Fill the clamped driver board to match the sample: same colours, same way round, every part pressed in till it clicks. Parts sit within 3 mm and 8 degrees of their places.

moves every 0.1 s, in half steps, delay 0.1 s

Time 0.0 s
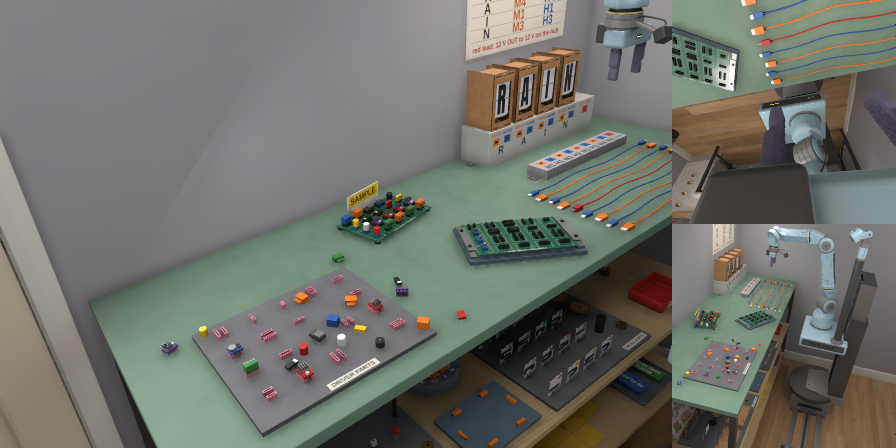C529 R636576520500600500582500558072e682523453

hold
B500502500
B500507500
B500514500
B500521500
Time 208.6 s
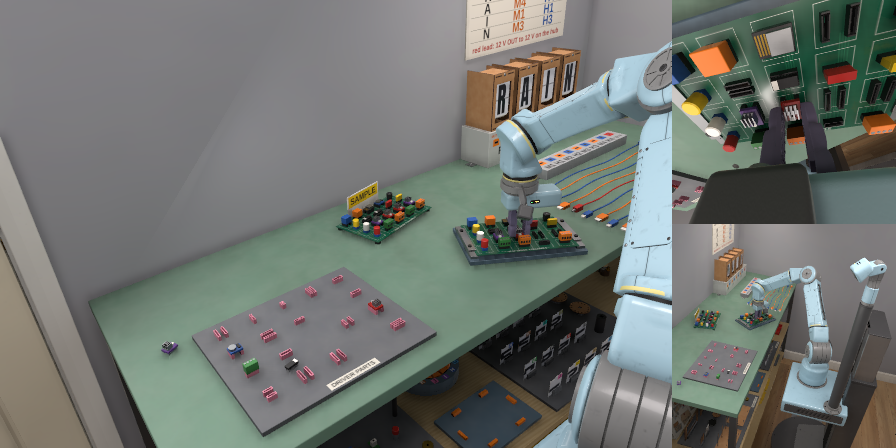C529 R579640482499600500600501505015e609551415

R500498500
hold
R500500500
R498500500
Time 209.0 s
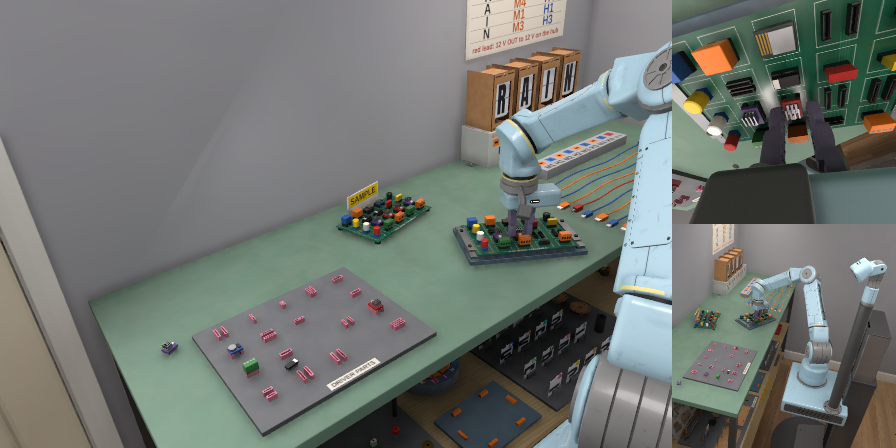C529 R579640482499600500600501505021e609551415

R496492499
R498478500
R485462491500498500503
R460452473500494500500
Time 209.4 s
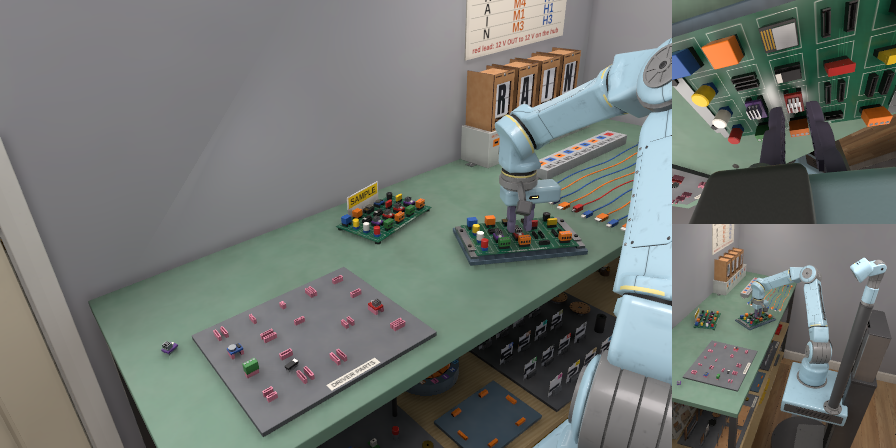C529 R578636482499600500600501505021e608550415

R431458455500488500500e473466471
R409470441500480500500e468468474
R400486436500476500500e463472479
R396494433500476500500e458476485
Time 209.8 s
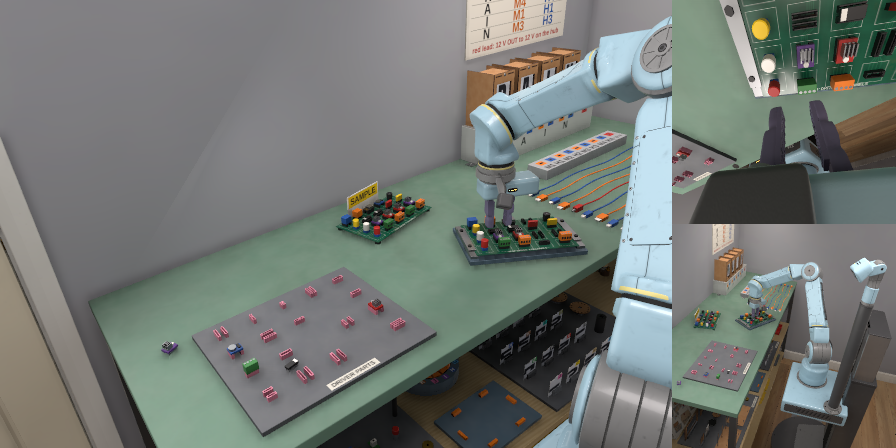C529 R565629473499600500599501514024e602543409

R398498433500476500500e457480490
R398500433500476500500e456484494
R398500433500476500500e454488498
R394500433498474500500e451492502
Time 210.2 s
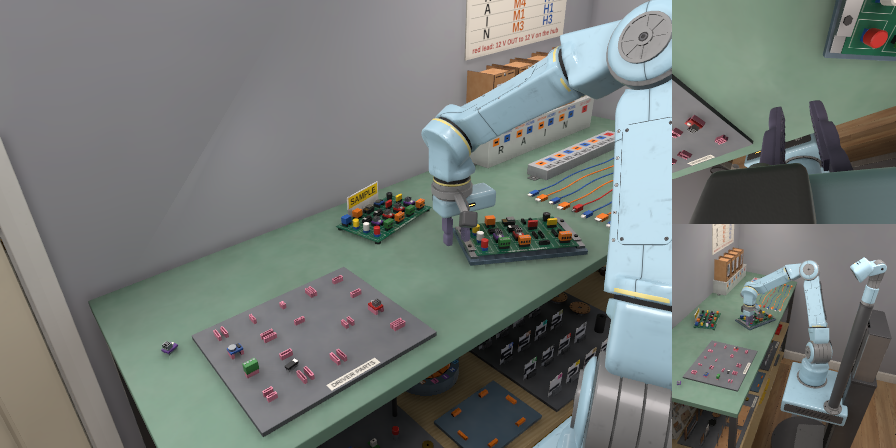C529 R540628456500600500594500534024e593538406

R396502433500474500500e448496507
R396504433500476500500e448500509
R402508436500478500500e445504513
R412514444500482500500e446508517
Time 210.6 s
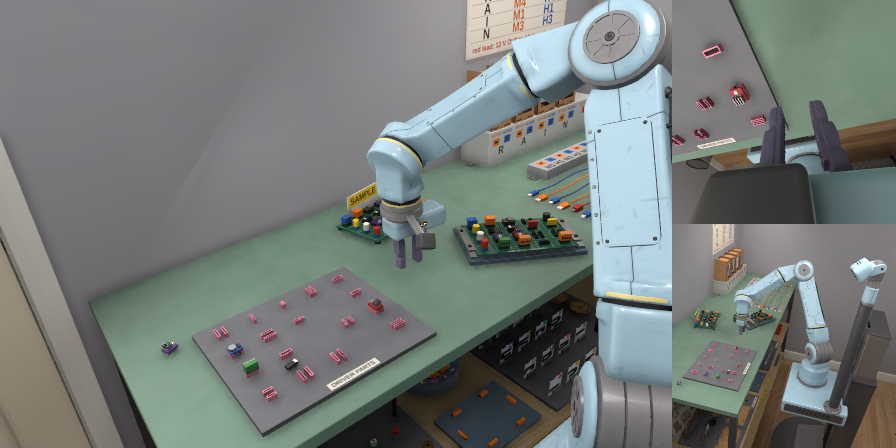C529 R517629441500600500586500551024e581537407

R433518456500488502500
R460520475
R482516489500498500500
hold
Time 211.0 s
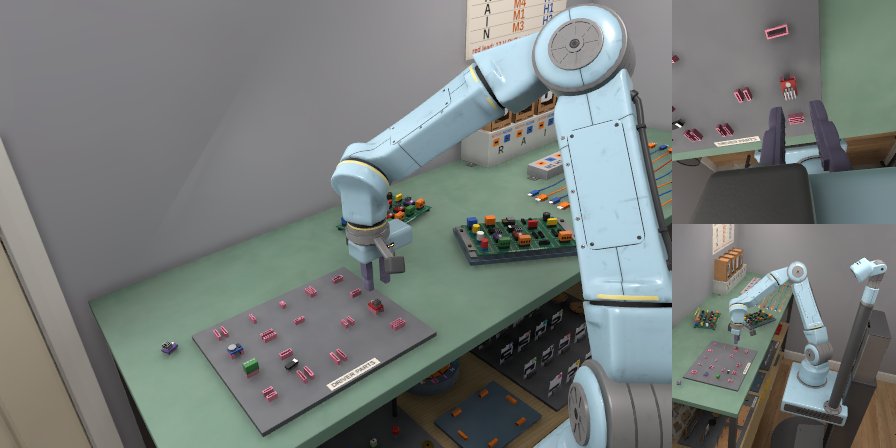C529 R505633433500600500582500558024e572539410

hold
hold
hold
R500514500500500502500
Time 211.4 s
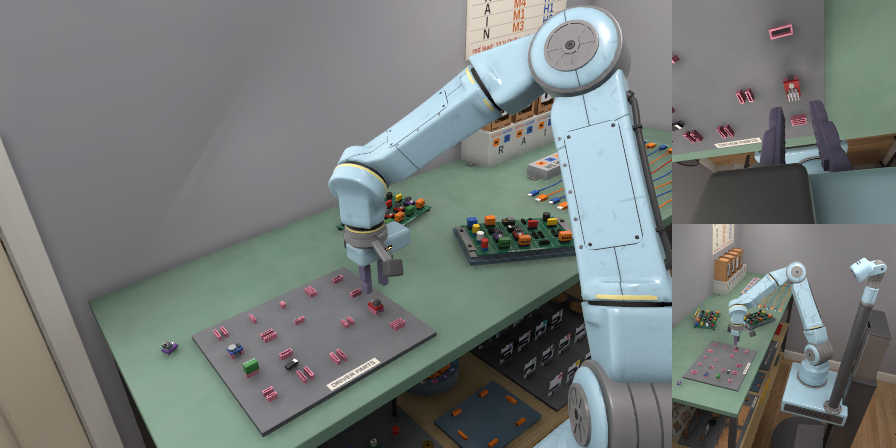C529 R504633432500600500581500558024e571539411

R502528502
R502532502
R500530500
R500524500
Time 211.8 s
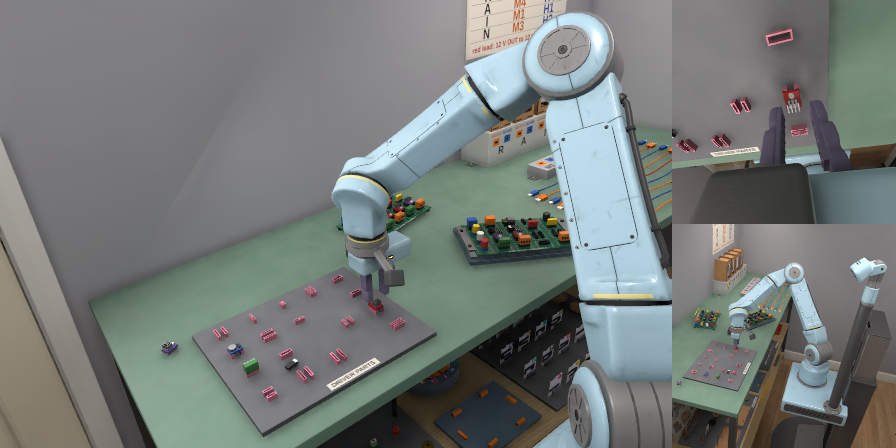C529 R505639433499600500582501558024e570541413

R500518500
R502512500
R504506501
R502502500
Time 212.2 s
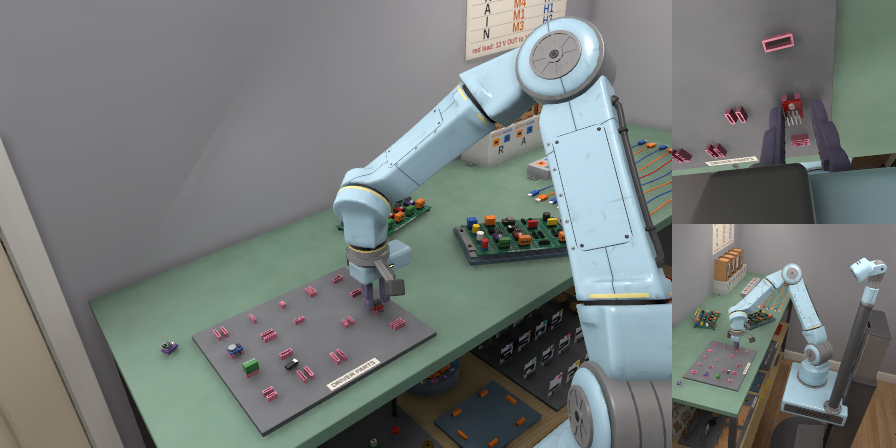C529 R505642433499600500582501558024e569543415

hold
R500500502500500500476
hold
R500500500
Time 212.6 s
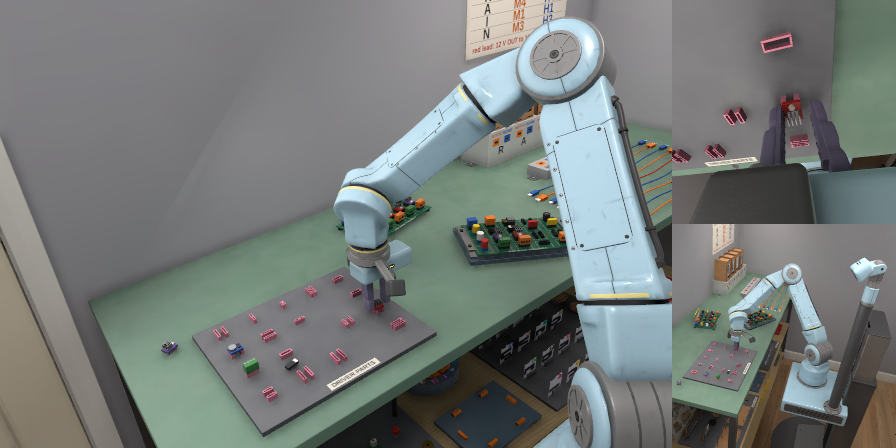C529 R505642433499600500582501558020e569543415

hold
hold
hold
hold
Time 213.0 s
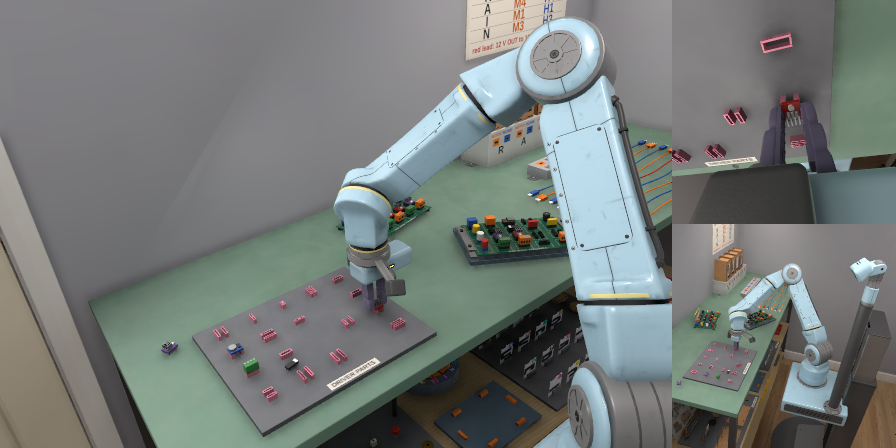C529 R505642433499600500582501558015e569543415

hold
R500486500
R504470503500504500500
R524456512500518500500e530480477
R546452526500534500500
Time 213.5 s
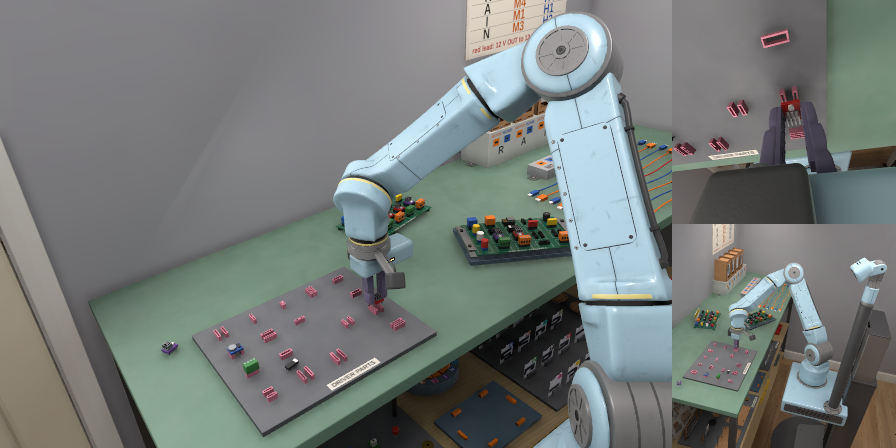C529 R506638433499600500583500556015e570541413

R557462532500552502500
R559478533500566500500
R559490533500574500500
R556494530500574500500
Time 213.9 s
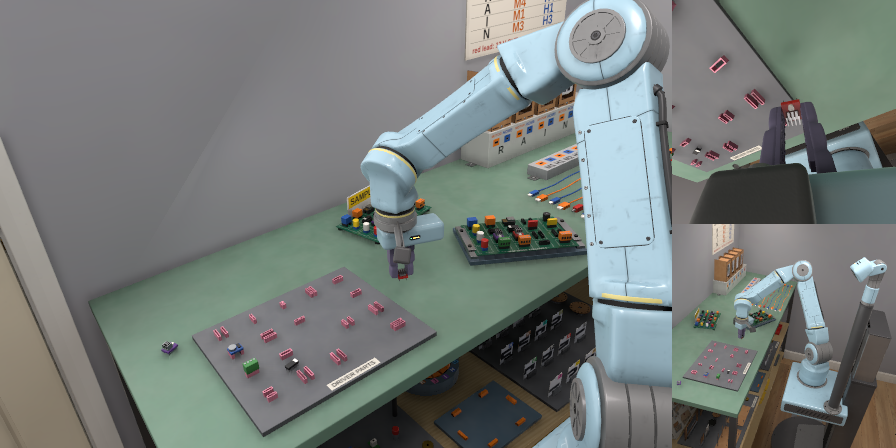C529 R518631440499600500599501516015e577536406

R554496530500572500500e515492482
R556496530500572500500
R558498530500572500500
R556500530500572500500
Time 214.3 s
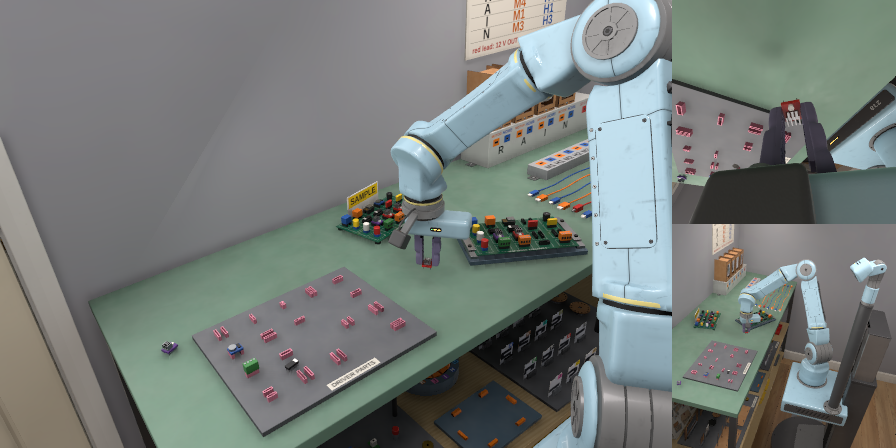C529 R530630447499600500592501461015e580534401

R555500532500572500500
R555500532500572500500e511498498
R556500530500572500500e510500500
R556500530500572500500e506500499
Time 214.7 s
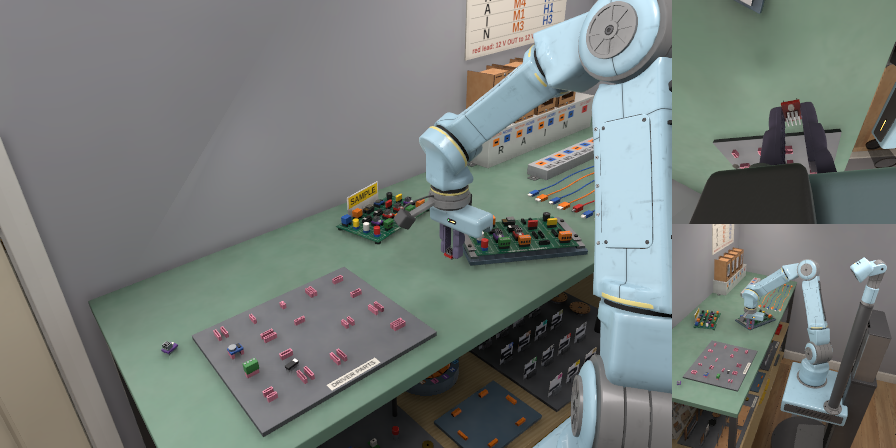C529 R541630453500600501564501423015e581533399

R554500530500572500500e506502501
R556500530500572500500e506502503
R556500530500572500500e505504505
R555498532502572500500e507504507
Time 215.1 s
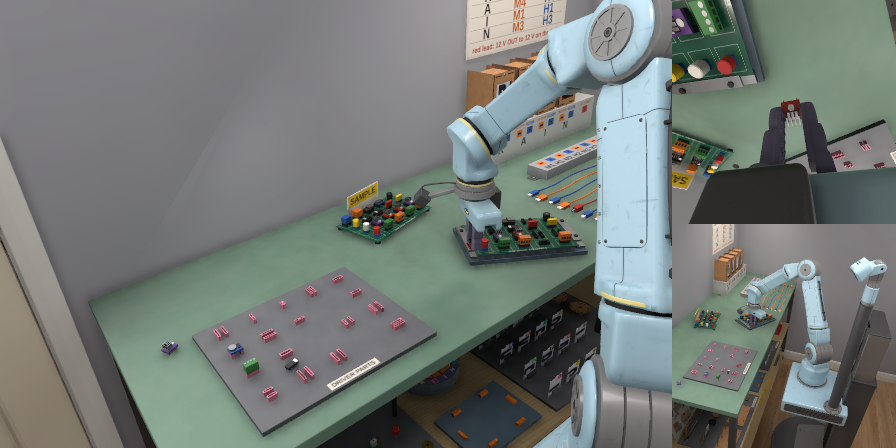C529 R555630461500600500506500400015e583533399

R556500530500572500500e507506509
R556500530500572500500e506508511
R556500530500572500500e506508513
R556500530502572500500e506508513
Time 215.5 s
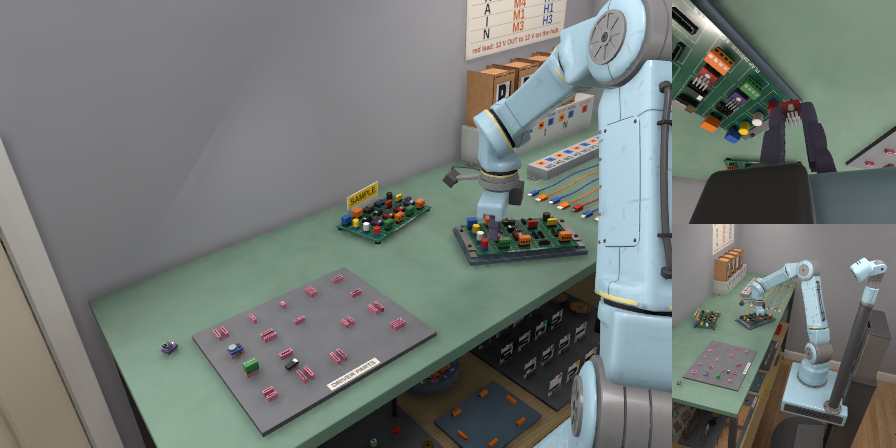C529 R567630468500600500452500412015e584534401

R554502530502572498500e505510515
R556502530500572498500
R555504532500572500500
R557506532502570500500
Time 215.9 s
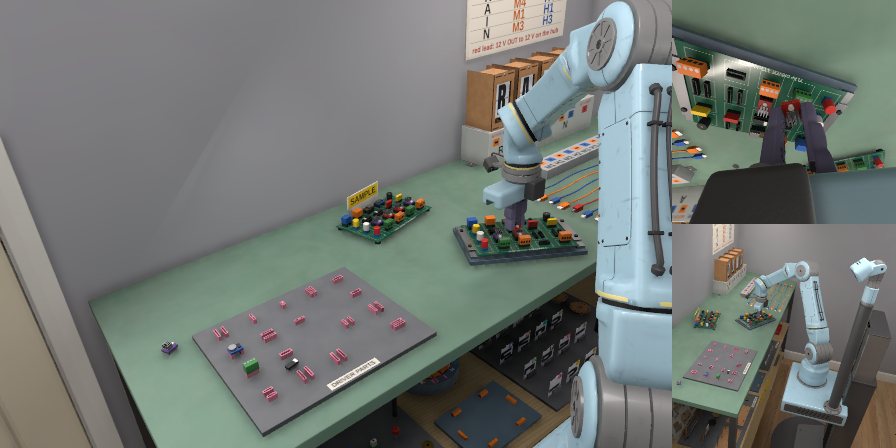C529 R579631475500600500413500450015e586536405

R561512535502562500500
R561516533500548500500
R545522524500528500500
R522524512502510500500
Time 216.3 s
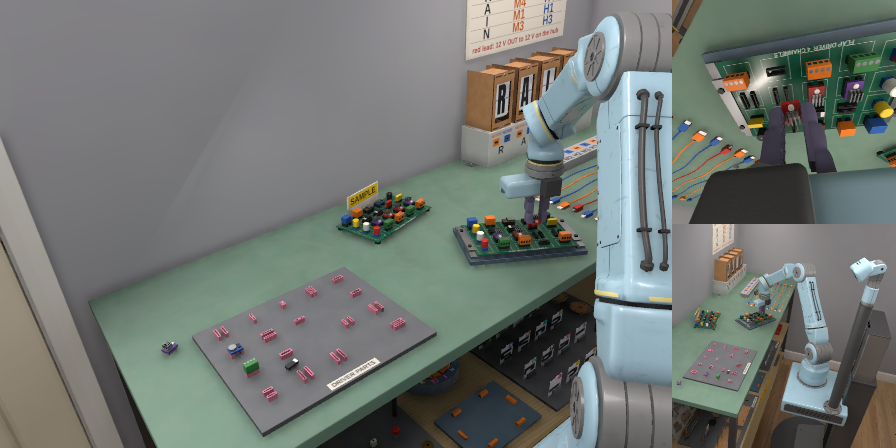C529 R592633482500600499400500491015e588541411

R508516503
R502504500500500500500
hold
R498500500
R498502500
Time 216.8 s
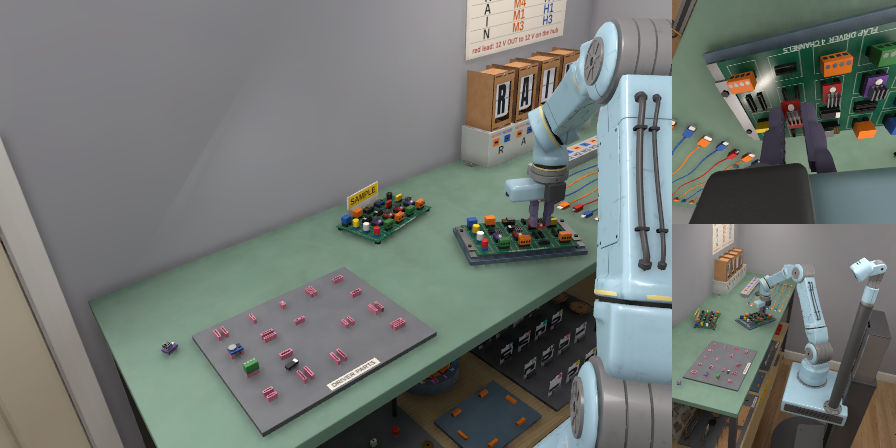C529 R593636483500600500400500493015e589543413

R498508500498502502500e510504504
R498514498
R502516498
R500514500500500502500
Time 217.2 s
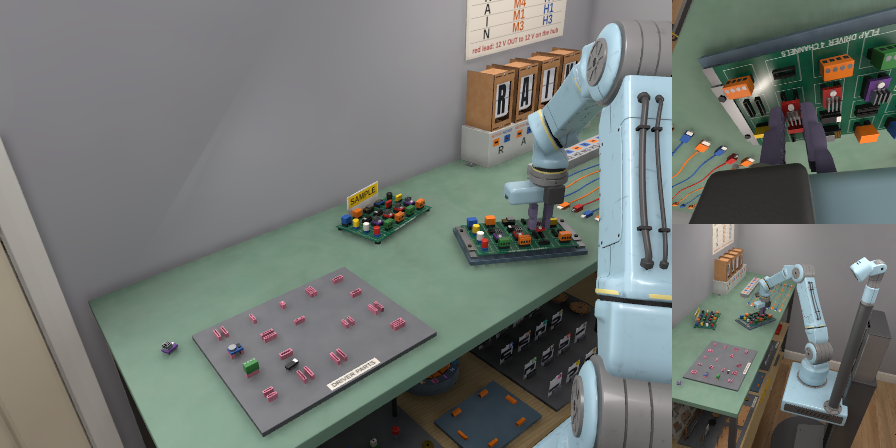C529 R593638483499600499400499494015e590543414

R500512500
R500512500
R500514500
R500516500
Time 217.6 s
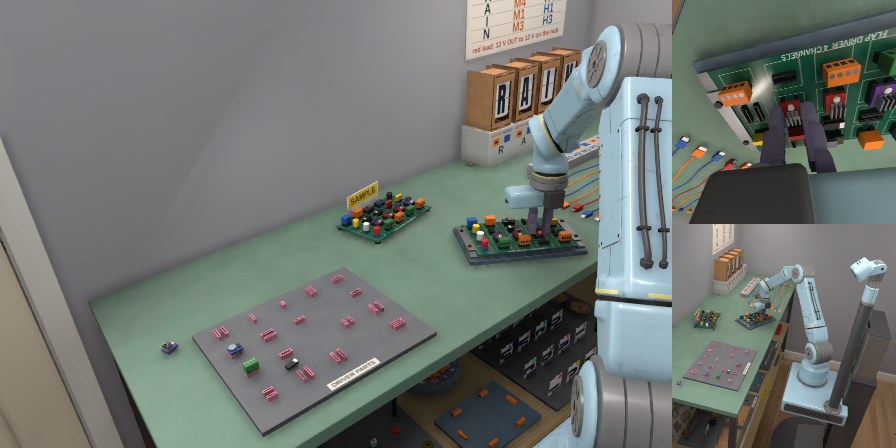C529 R593640483498600499400498494015e591544415

R500518500
hold
R498516498
hold
R498514498
R498508498
R498500498
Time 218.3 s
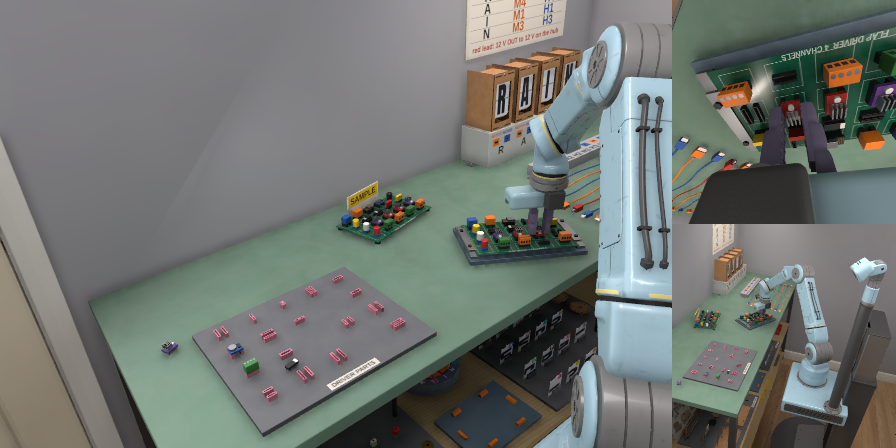C529 R593640483498600499400498494015e591544415

R498498498
hold
hold
R498498498500500500510
R498498498500500500505
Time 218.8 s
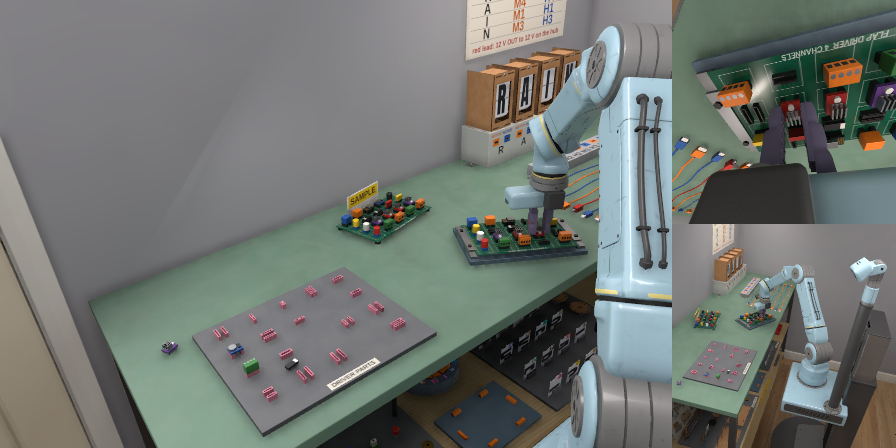C529 R593640483498600499400498494015e590544415

hold
hold
R498498500
R500498500
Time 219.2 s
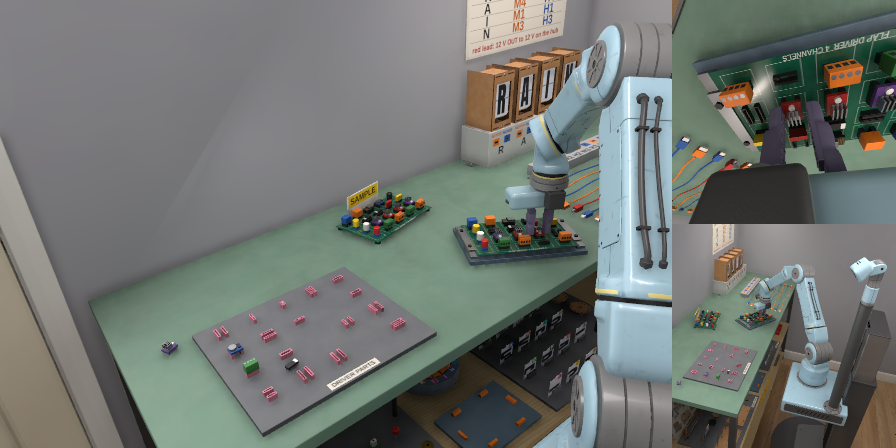C529 R593640483498600499400498494021e590544415

R502490500
R500478500
R487462492500496500506
R463448477498488500500
